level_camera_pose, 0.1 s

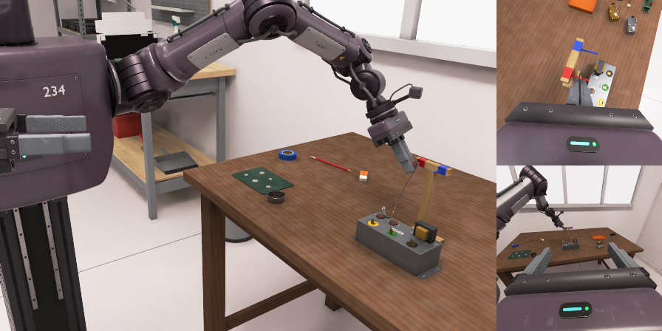R -213 178 533, 93 7 37, 37 -10 -92, 110. L 372 372 916, 46 81 -36, -64 3 -76, 2. Camera 555, 1 38 92, 100 -2 0
R447544383593507537537490408110 L593593479546581464436503424002

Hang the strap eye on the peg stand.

L593593479546581464436503424017
